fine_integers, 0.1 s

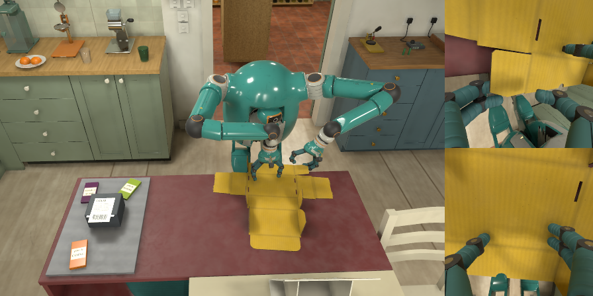R 414 -26 19, 6 0 -100, 5 -100 1, 90, tips 0 -54 145, 12 53 147, -12 53 145. L 349 130 12, 0 -49 -87, -1 -87 49, 44, tips 0 31 130, 12 -30 131, -12 -29 131. Base. Camera 1515 -277 1113, -76 4 -64, 5 100 0
41412,-2624,1851,31339,782,906,8989,0,-5432,14514,1151,5258,14655,-1152,5276,14542,34925,13002,1160,26278,-85,3,4416,0,3127,12956,1152,-3048,13060,-1151,-2950,13100,0,0,0

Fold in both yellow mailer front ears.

41410,-2759,870,31485,790,911,9041,0,-5453,14534,1151,5293,14661,-1152,5337,14724,35143,12408,3002,25872,-568,-155,4337,0,3175,12998,1152,-2977,13037,-1151,-2936,13086,-4,0,-2
